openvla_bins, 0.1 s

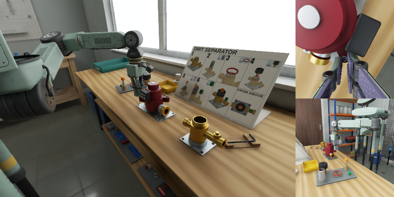R -41 -28 718, 7 89 45, -54 41 -73, 8. Base. Camera 390, -7 -89 -45

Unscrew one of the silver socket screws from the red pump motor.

128 128 128 128 124 126 30 128 128 128
